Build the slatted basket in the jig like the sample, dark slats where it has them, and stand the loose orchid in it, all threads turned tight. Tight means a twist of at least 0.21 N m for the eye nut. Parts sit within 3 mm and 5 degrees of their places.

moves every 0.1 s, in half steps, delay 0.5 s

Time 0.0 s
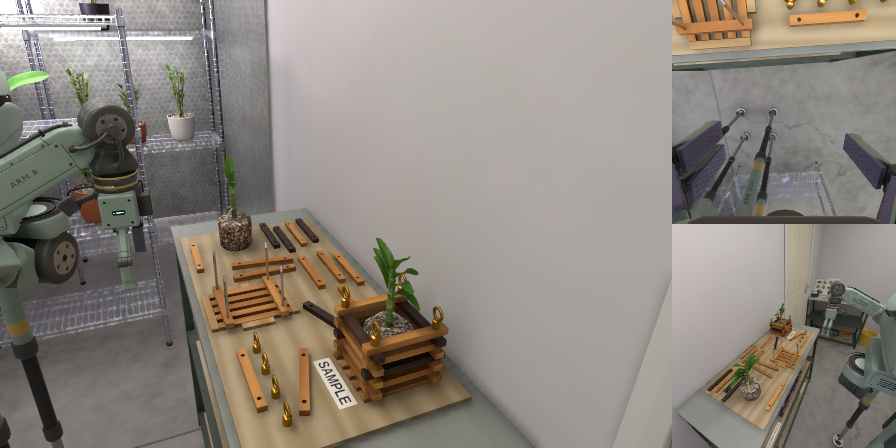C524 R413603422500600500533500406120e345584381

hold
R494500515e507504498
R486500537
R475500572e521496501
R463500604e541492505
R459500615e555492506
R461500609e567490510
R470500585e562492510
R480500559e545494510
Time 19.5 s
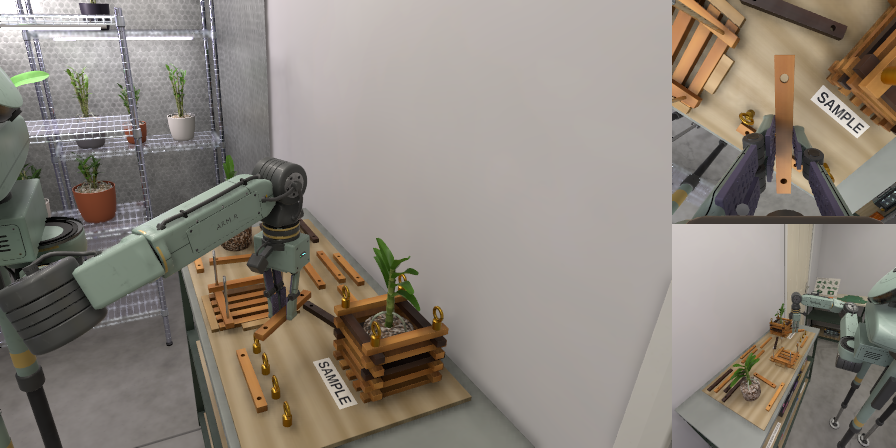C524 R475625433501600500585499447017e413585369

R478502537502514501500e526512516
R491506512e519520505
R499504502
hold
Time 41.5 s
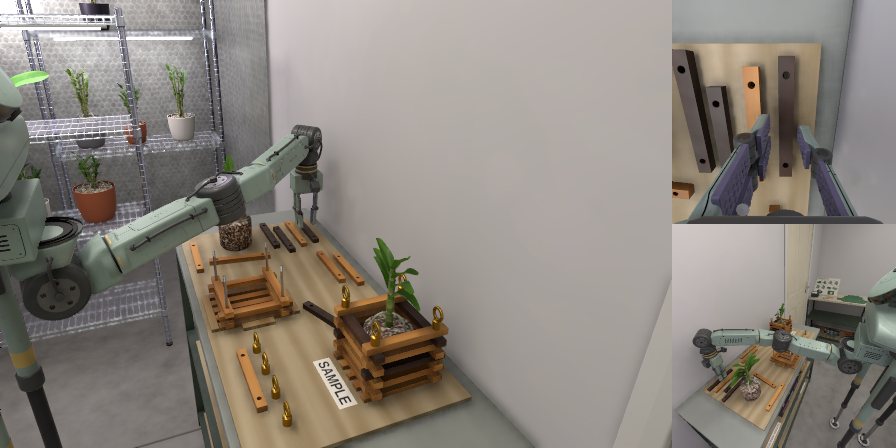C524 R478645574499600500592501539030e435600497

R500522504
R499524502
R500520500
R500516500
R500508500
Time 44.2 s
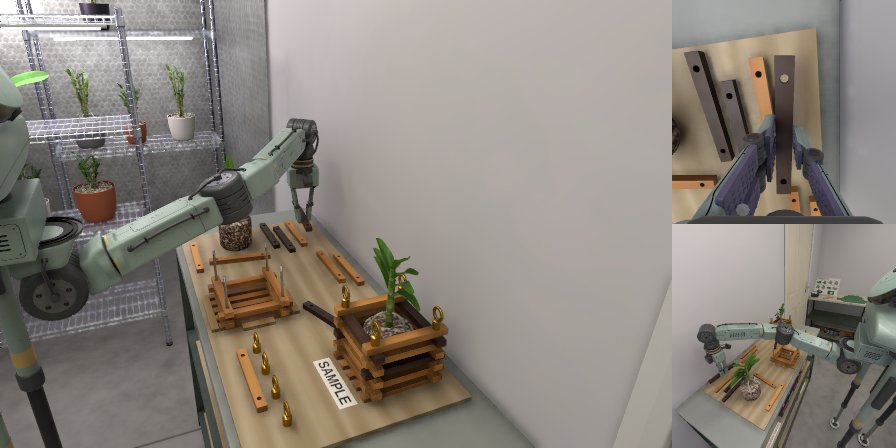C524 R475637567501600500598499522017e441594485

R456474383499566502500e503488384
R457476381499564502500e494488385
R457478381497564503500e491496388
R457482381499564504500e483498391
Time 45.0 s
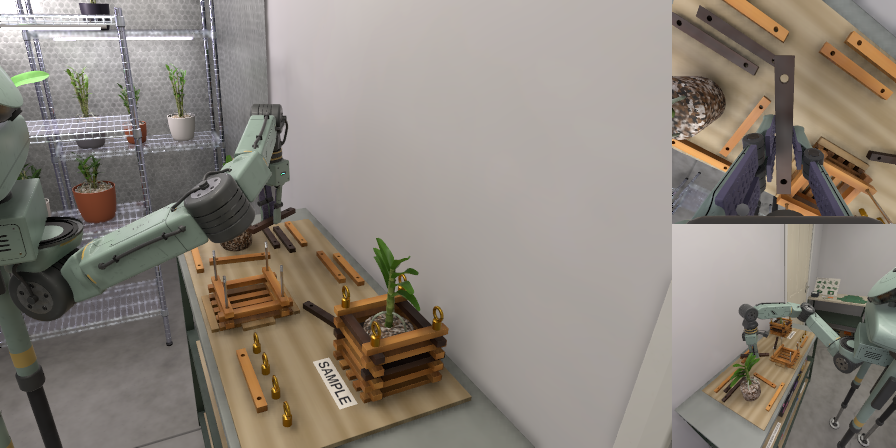C524 R458621523502600501579499438017e449580434

R486504458
R494504483
R499502497499500502500
R500500500
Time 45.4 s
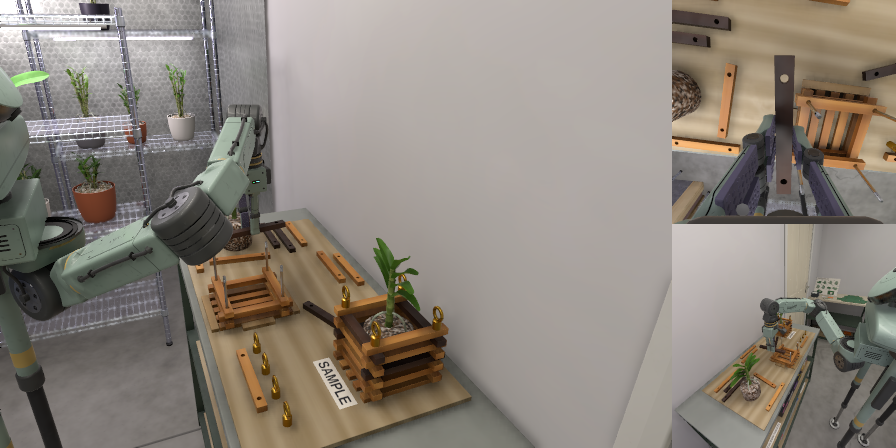C524 R449617499501600501547500412017e443578411

hold
hold
R500504500
R500506500
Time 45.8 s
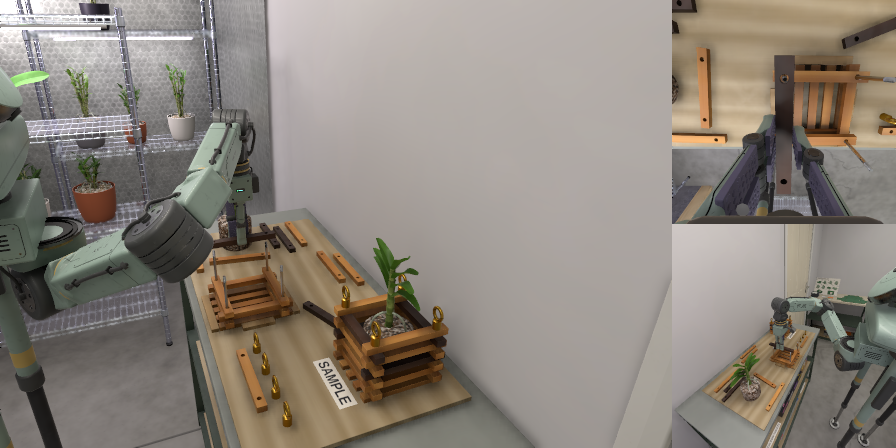C524 R446618489501600500540500408017e439579402

R501510498
R500512500
R500514500
R500518500
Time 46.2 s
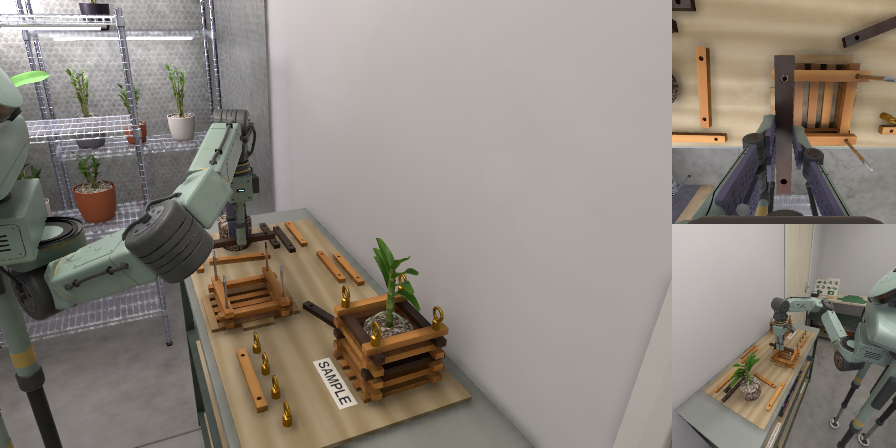C524 R445618489500600500540500408017e439579402

R500540500e503512493
R500564500e506522489
R500578500e509530488
R500574500e510530491
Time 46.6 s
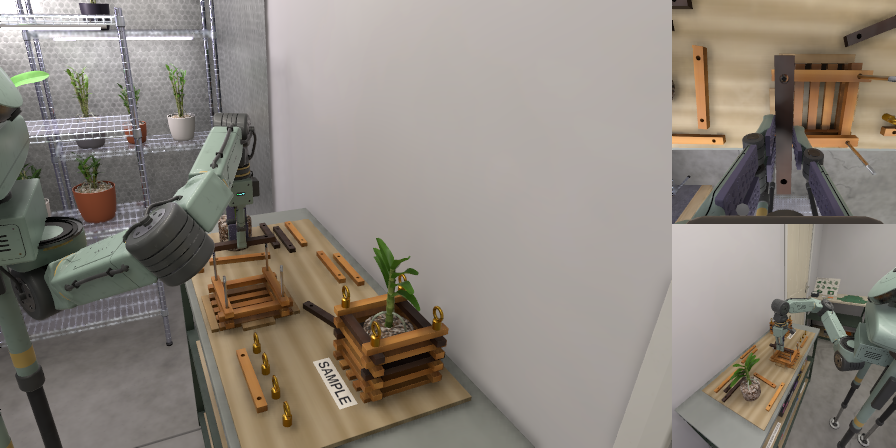C524 R445620489500600500540500408017e439580401

R500552500
R500526500
R500508500
hold
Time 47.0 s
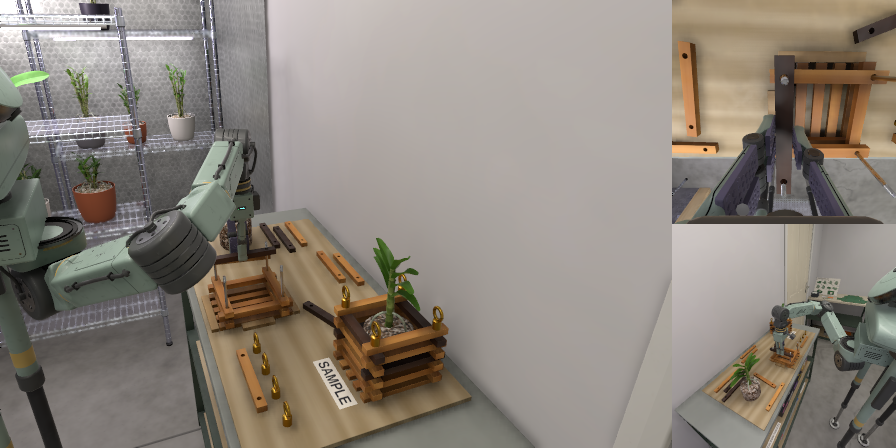C524 R446630489500600500540500408017e440583400

R500502500
hold
R500502500500500500513
hold
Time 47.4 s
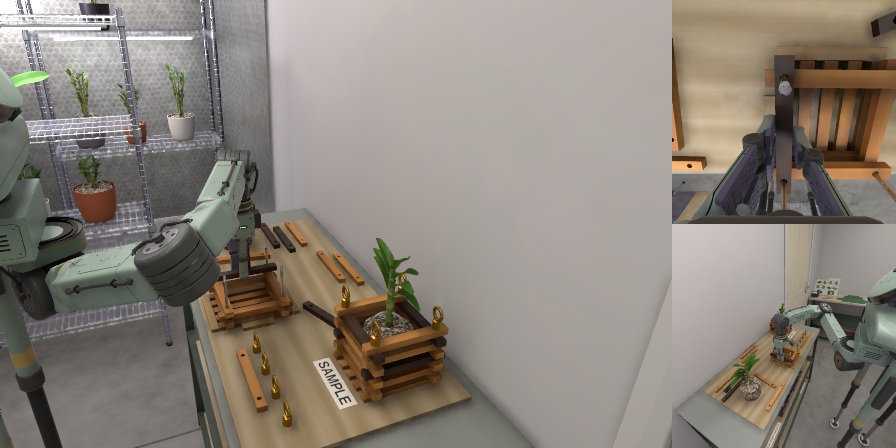C524 R446639489500600500540500408017e442587399

hold
hold
R500496500
R500478500
R503454499
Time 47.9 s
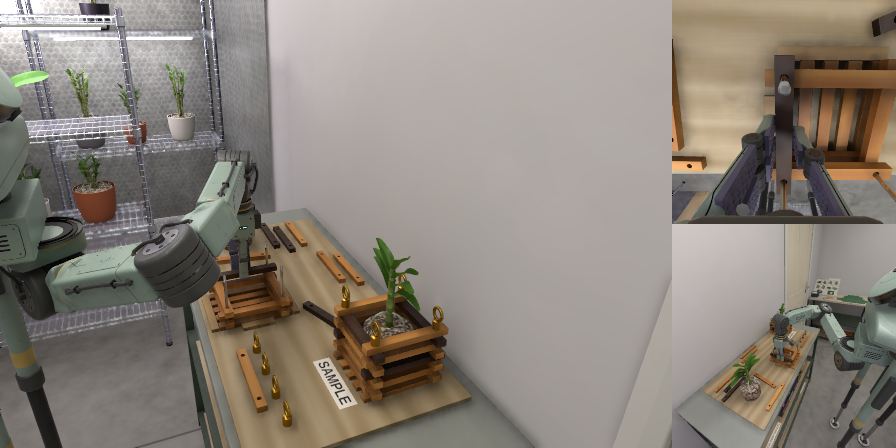C524 R446639489500600500540500408021e442587399

R511420493
R526396486e482462502
R548396473500502500500e481464499
R570410462500508500500e482474496
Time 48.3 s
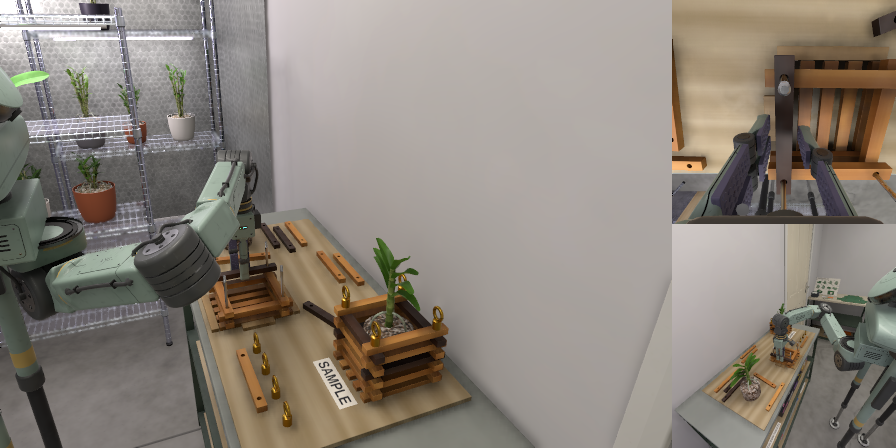C524 R446639489500600500540500408030e442587399

R591440451500530500500e483482489
R605468443500554500500e483484487
R610498441498568499500e488492487
R612522440498572499500e493500489
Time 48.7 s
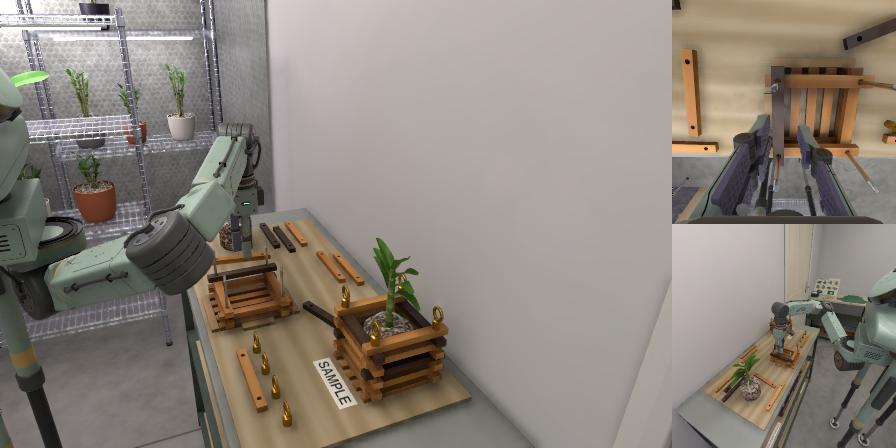C524 R449622487500600500540500408030e440583400

R604550445498572499500e498510489
R597570447499574497500e504518489
R581590455499576497500e507528488
R564600466501572498500e509532486
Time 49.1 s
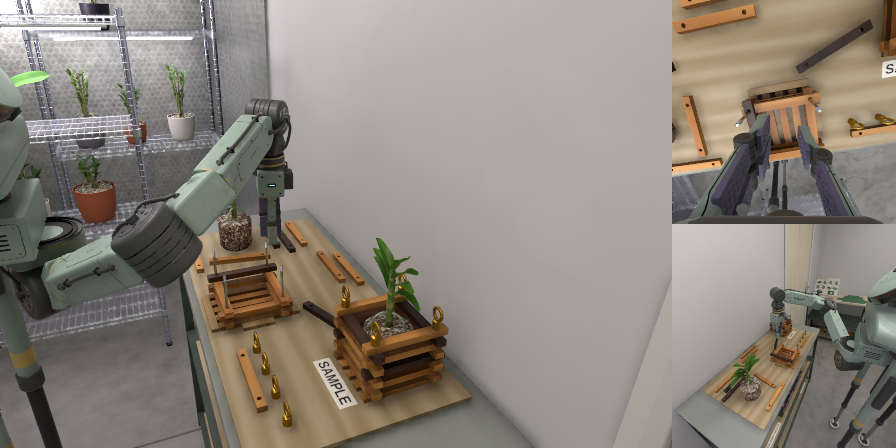C524 R468611477500600501515501401030e436578398

R545604476501562498500e509534486
R530596483501548498500e509532488
R514572492499528497500e505524491
R505548498501514498500e503516493
